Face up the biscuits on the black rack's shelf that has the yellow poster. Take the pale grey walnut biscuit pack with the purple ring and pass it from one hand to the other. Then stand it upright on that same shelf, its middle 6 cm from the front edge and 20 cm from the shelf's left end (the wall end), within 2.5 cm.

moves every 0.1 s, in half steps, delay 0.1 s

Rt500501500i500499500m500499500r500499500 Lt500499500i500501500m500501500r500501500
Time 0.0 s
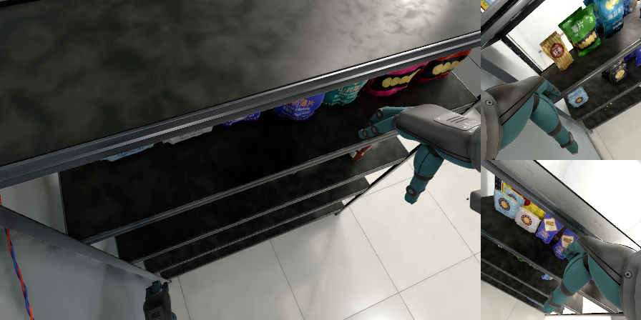C563 R562595300500600500464500593096t515488623i521606624m504606625r487607622e658572287 L463719249500600499537499407096t515512623i521394624m504394625r487393622e520679152

R500504500499500502500t500512501i500488501m500488500r500488500 L505492505502500501500t500489501i500512501m500512500r500512500
R500510500498500508500t500511501i500487501 L513478514506502502500i500513501
R502518501495502513500t500514501i500487501m500488500r500489500 L526458527510502501500i500506501m500512500r500512500e494498492
R500526500493502521500t500513500i500488500m500488500r500488500 L538440539514502502500t500494500i500504500m500505500r500505500e486496490
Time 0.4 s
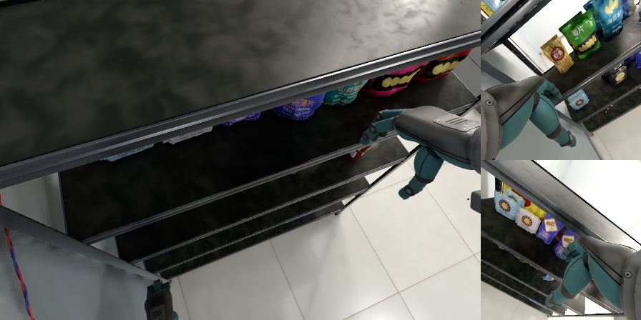C563 R562597300495600498465500594078t515500624i521592626m504594625r488595622e660574288 L466715252499600503536503407080t515501624i521406626m504406625r487405622e520679151

R499534502491504527500t500502500i500499500m500499500r500493500 L544426546518504503500t500494501i500503500m500501500
R501540502491504529500t500510500i500495500m500497500r500493500 L550418552522506504500t500486501i500509500m500502500
R502542501490504530500t500504500m500495500r500496500 L551416557522506504500t500499500i500501500m500501500
R500542500491502533500t500511500i500494500m500495500r500497500 L550416554522504504500i500498500e486498513
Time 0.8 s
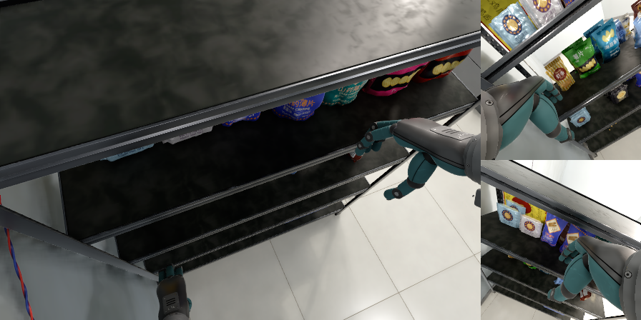C563 R561604300475597493468499595061t515510625i521585626m504588625r488585622e669583289 L475699263497598517533517407066t515491625i521412626m504409625r488408622e521679153

R500544500490502532500t501520497i500488499m500492499 L550416554520504501500t500506499e482498514
R500544500490504530500t500504500i500498500m500498500 L549416552520504501500
R499544502490504530500t500493500i500503500 L551416557522504502500
R499544502490504532500 L552418555522506504500e484500531
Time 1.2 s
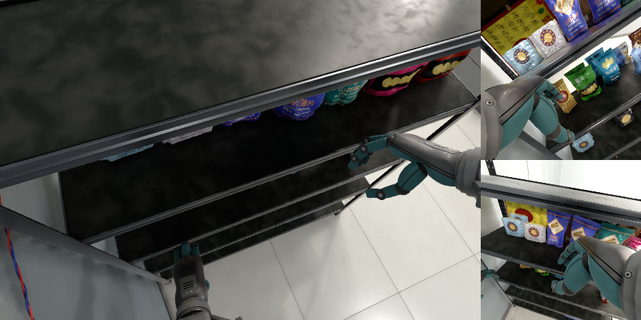C563 R560612300457589489470498595044t515521624i521579626m504582625r488584622e677591288 L485683273497595530531529409073t515497624i521408626m504409625r488408622e519679156

R500544500490504532500t500492500 L550418554522506504500e477498533
R500544500490504532500 L548418554522504504500
R499544502490502530500 L551416559522504502500e487498550
R499546502490502530500 L549420558520506503500e474492551
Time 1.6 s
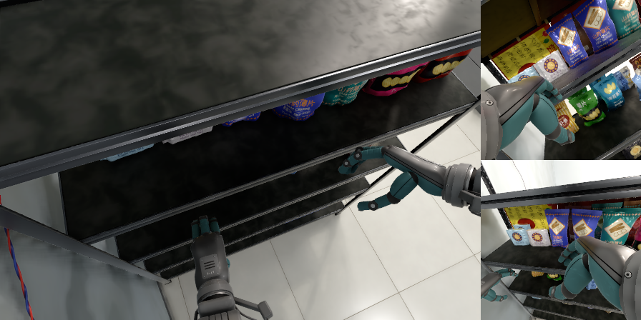C563 R560622300435574483473498596058t515511624i521583626m504583625r488584622e687604284 L497664286496589546526546415074t515497624i521408626m504409625r488408622e516679167

R496546501490504532500 L542420561519506505500e484492560
R500546500490504532500 L543422565520504503500e482488563
R502544501490504530500 L542424571520504501500e476482568
R498544499490504530500 L532426574520504503500e480478571
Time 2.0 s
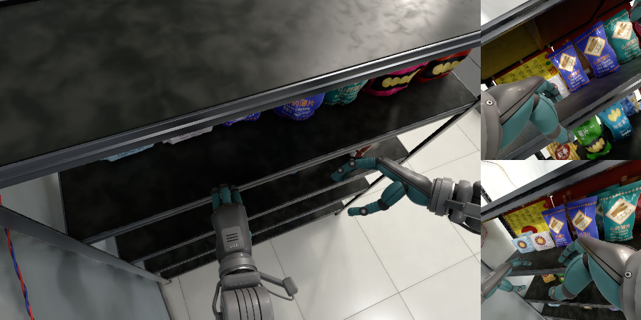C563 R559631300420556481476498597058t515510624i521583626m504583625r488584622e694614279 L506647300496581558522558421074t515497624i521408626m504409625r488408622e512676181

R498544501490504530500 L527434577518504503500e473472574
R498540501491502529500 L523440580516504502500e479470573
R498534499492502523500 L511454571512502501500e482472561
R500524500495502517500 L508468556510502501500e476472543
